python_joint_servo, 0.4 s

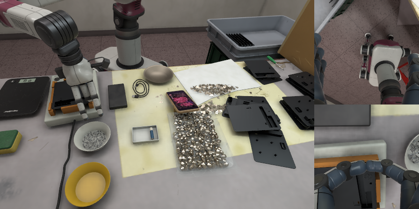R joints 126 113 71 115 88 86 -139, 366 -559 75, 8 10 -99, 79 -62 0, 0, tips 0 -9 129, 23 93 137, 0 6 131, -23 92 137. L joints 149 47 75 110 121 96 -29, 500 209 323, 0 0 -100, 0 -100 0, 126, tips 0 76 145, 23 -74 147, 0 -74 147, -23 -74 147. Torso joints 119. Camera 787 -799 489, -38 59 -72, 82 57 4
right.servo_j([2.202, 1.970, 1.235, 2.001, 1.541, 1.505, -2.428])
right.gripper.move(0.000)
right.move_thumb(0.000, -0.009, 0.129)
right.move_index(0.023, 0.093, 0.137)
right.move_middle(0.000, 0.006, 0.131)
right.move_ring(-0.023, 0.092, 0.137)
left.servo_j([2.598, 0.820, 1.311, 1.926, 2.115, 1.669, -0.501])
left.gripper.move(0.126)
left.move_thumb(0.000, 0.076, 0.145)
left.move_index(0.023, -0.074, 0.147)
left.move_middle(0.000, -0.074, 0.147)
left.move_ring(-0.023, -0.074, 0.147)
torso.move(0.119)

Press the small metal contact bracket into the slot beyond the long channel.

right.move_middle(0.000, 0.003, 0.129)
